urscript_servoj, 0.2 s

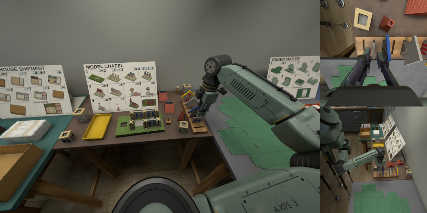R joints 89 103 -75 107 107 -100 -69, 609 -251 946, 0 0 -100, 100 0 0, 16. Torso joints 611. Base. Head -5 43. Camera 239 -7 1346, 73 -7 -68, -9 -100 0
servoj([1.5450, 1.7936, -1.3114, 1.8590, 1.8678, -1.7504, -1.2030])
rq_move(221)
set_torso([0.611])
set_base([0.000, 0.000, 0.0000])
set_head([-0.0887, 0.7457])

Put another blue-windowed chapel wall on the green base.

servoj([1.5469, 1.7825, -1.3197, 1.8702, 1.8531, -1.7426, -1.1983])
